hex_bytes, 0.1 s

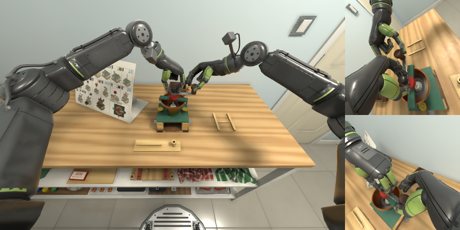R 81 272 435, -60 77 -22, -34 0 94, 37, tips 15 21 124, 24 73 125, 6 73 126, -10 41 66, -22 39 59. L 2 287 426, -2 100 -1, -96 -2 -27, 25, tips 17 -28 124, 24 -67 125, 6 -69 126, -9 -40 60, -22 -39 54. Base. Head 0 46. Camera 498, 0 72 70, 100 0 0

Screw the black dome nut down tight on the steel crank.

8008008008008008009F28008008008008008008008008008008008008008008007F77FB7FA7FB8195D2AC38008008008008008008027FF7F4800800800800800800800800800800800
